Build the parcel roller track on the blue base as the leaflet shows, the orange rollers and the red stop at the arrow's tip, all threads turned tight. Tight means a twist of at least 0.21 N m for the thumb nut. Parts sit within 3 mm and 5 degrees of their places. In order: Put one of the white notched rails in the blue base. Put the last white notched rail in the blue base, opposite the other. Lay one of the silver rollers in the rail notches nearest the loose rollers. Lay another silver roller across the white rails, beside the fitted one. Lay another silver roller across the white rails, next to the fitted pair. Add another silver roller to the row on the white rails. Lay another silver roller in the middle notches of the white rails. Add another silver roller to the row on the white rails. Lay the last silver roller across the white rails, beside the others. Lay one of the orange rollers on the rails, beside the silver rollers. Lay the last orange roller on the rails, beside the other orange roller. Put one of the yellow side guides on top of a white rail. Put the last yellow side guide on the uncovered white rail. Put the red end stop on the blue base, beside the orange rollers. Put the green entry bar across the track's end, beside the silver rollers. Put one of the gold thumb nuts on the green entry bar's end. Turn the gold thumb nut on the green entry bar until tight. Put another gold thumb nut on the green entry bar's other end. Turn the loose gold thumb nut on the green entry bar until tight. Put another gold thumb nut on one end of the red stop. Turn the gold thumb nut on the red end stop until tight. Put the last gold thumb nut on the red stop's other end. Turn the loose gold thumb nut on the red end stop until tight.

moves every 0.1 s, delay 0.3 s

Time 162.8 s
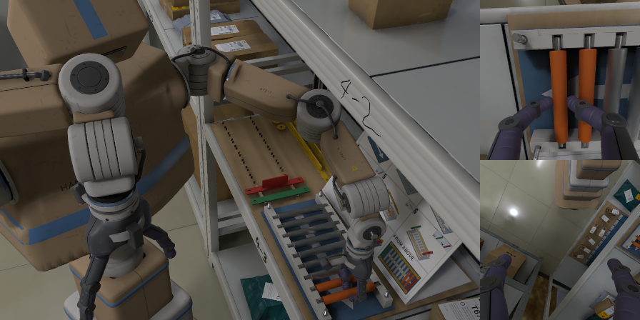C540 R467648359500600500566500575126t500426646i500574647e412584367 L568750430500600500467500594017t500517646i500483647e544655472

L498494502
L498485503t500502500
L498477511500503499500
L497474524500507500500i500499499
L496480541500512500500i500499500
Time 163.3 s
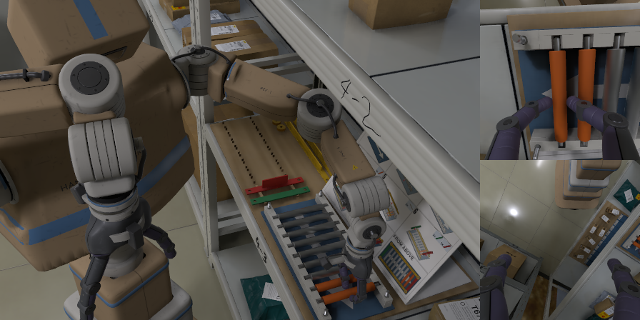C540 R467648359500600500566500575126t500426646i500574647e412584367 L568748431500600500467500594019t500518645i500482647e545653473

L496490557500517500500t500501501
L496496567500520501500
L495499570500520501500
L494499569501520501500
L494499568501520501500e491494558
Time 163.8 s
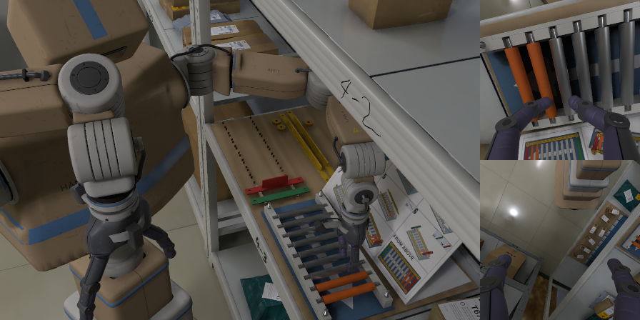C540 R467648359500600500566500575126t500426646i500574647e412584367 L567740450501600500486500599022t500519646i500481647e550647492

L495498567501520500500
L495498566500520500500
L495498569501521500500
L495499569501520501500
L495499567501520500500
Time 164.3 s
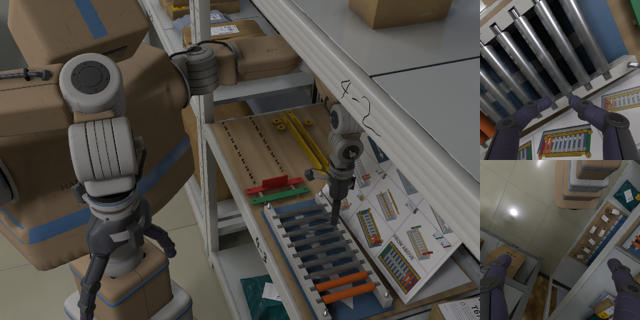C540 R467648359500600500566500575126t500426646i500574647e412584367 L564740486501600499523500597022t500520646i500481647e547644526

L496499568501520500500
L496499568501521500500
L496499566500520500500
L496499568501520500500
L497499568501521499500
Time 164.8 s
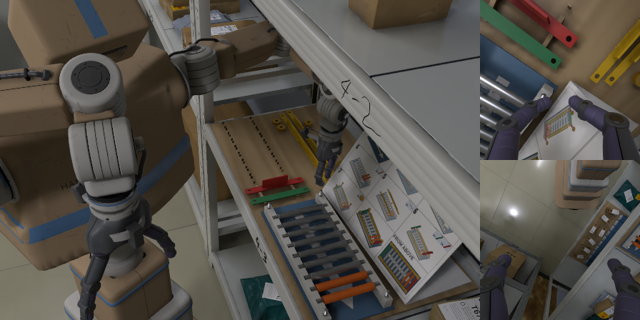C540 R467648359500600500566500575126t500426646i500574647e412584367 L562741526500600499560501580022t500520646i500481647e526649558

L497499566501520499500e482493512
L497499565501520499500e490489508
L498499558501518499500e496491502
L499499551501516499500e502496500
L499499542501513499500
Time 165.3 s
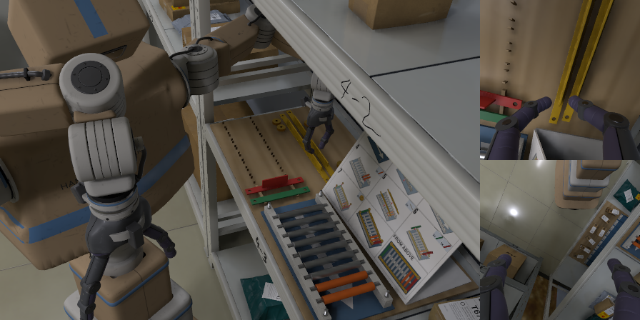C540 R467648359500600500566500575126t500426646i500574647e412584366 L560741561500600499584501554022t500520646i500481647e513647566

L499499532501510500500
L499498524501508500500
L499498516501505499500
L499498509501503499500
hold
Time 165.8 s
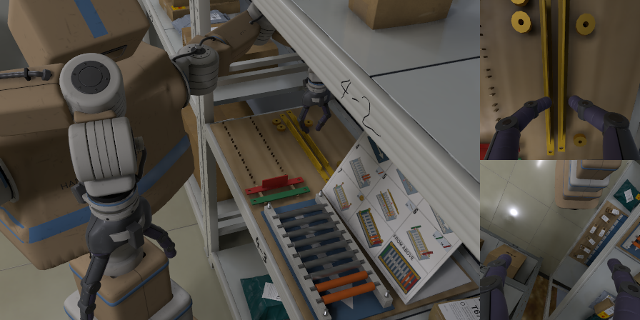C540 R467648359500600500566500575126t500426646i500574647e412584367 L560741582499600499594501534022t500520646i500481647e515646565

hold
hold
L499503499t500497499i500503499
L498508499t500492497i500512496
L498515499t500497499i500504499
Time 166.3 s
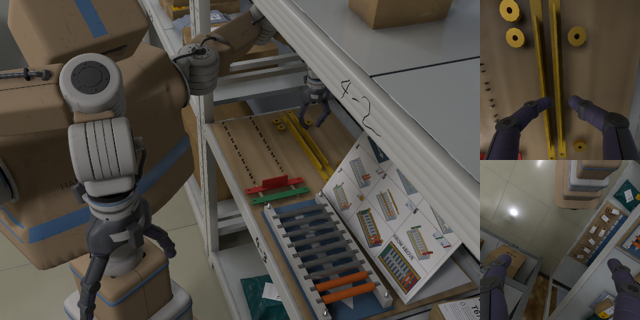C540 R467648359500600500566500575126t500426646i500574647e412584367 L560741584500600500595500532022t500520646i500481647e515645565

L499520498t500492498i500512496
L500519498t500501501i500500501
L499514500t500494498i500509497
L498509500t500500501i500499501
L498505500t500502502i500494503
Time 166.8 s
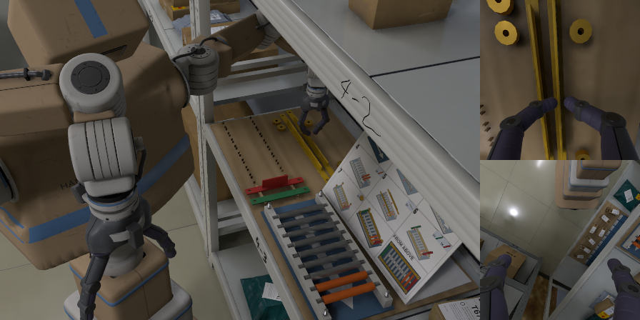C540 R467648359500600500566500575126t500426646i500574647e412584367 L560749584500600500595500532004t500512644i500491644e518648563

Li500491505
Li500492503
L499498499i500497501
hold
Lt500495500i500504500
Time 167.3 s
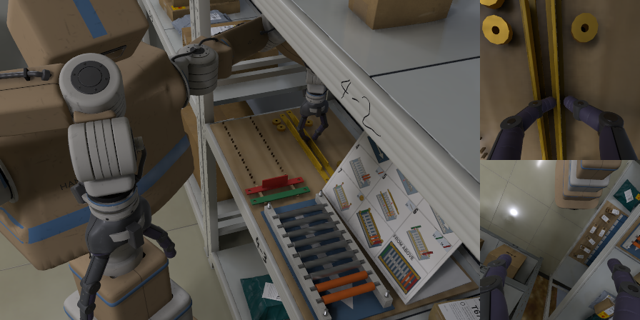C540 R467648359500600500566500575126t500426646i500574647e412584367 L560753584500600500595500532011t500514646i500486647e520649562

Li500505500
Lt500494500i500505500
Lt500495500i500506500
Lt500498499i500505498
Lt500493496i500513493
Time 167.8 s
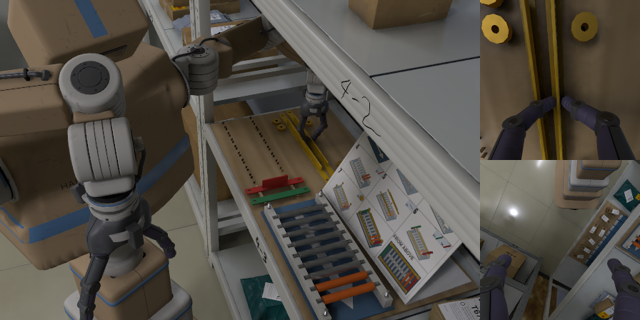C540 R467648359500600500566500575126t500426646i500574647e412584367 L560753584500600500595500532003t500509646i500489647e520649562

L499497500t500486492i500523487
L499493500t500482490i500526485
L498486500i500525486
L497476499
L495468497
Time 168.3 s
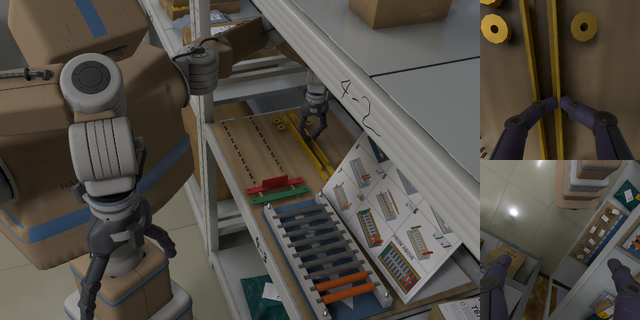C540 R467648359500600500566500575126t500426646i500574647e412584367 L560753584500600500595500532000t500507645i500492646e520649562

L482469489499500502500
L470473478499501503500
L464482465499501503500
L464490454498500504500
L472495445498500504500
